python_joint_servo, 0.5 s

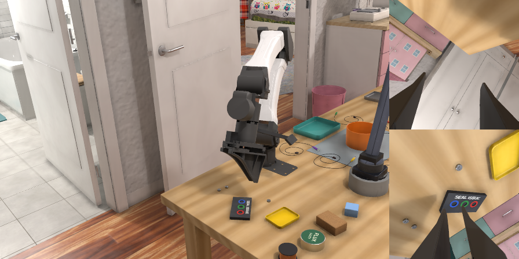R joints 22 -35 145 44 92 45, 236 -202 62, 43 14 -89, 33 90 29, 21. L joints -21 -56 155 28 67 12, 282 304 105, 83 -10 -54, -15 91 -39, 75. Camera 961 395 623, -61 -68 -40, -72 69 -7
right.servo_j([0.383, -0.615, 2.528, 0.765, 1.602, 0.777])
right.gripper.move(0.021)
left.servo_j([-0.358, -0.985, 2.705, 0.482, 1.176, 0.207])
left.gripper.move(0.075)

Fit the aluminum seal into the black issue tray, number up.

right.servo_j([0.759, -0.593, 2.634, 0.596, 1.868, 0.646])
